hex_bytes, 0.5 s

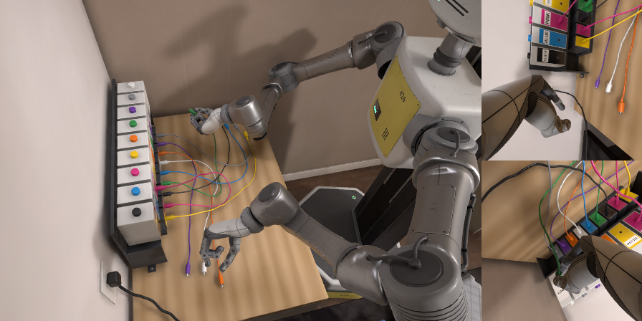R -128 789 810, -66 16 73, -49 65 -58, 2, tips 16 38 134, 17 62 136, 7 49 68, -11 46 60. L -29 791 274, -19 75 -64, 96 0 -28, 12, tips 15 -31 134, 16 -70 136, 6 -47 80, -11 -43 71. Base. Camera 966, 4 79 61, 100 -4 0

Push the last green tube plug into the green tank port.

6F29695F46815B646FFFF80E86B7C781879E7CD800800800800800800800800800800800800E3B800800800800800800800800800800800800800800800
